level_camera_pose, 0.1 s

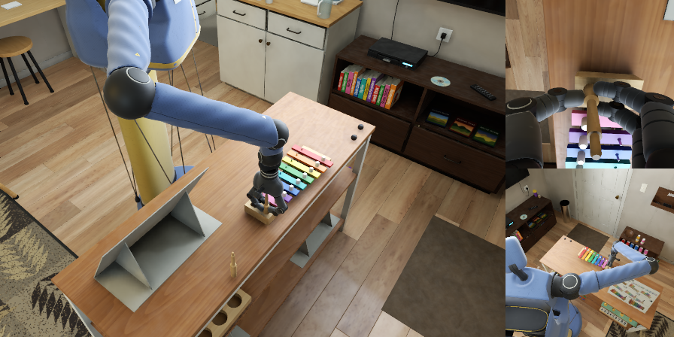R 58 1074 896, -1 100 -1, -79 0 61, 8, tips 0 -18 158, 15 14 160, -15 12 160. Base. Camera 1131, 0 70 72, 100 -1 0
R515768474499600499421500561008t500500500i500500500m500500500 B500500500

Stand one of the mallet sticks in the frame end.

R515770474499600499421500561000t500502499i500497499m500499499
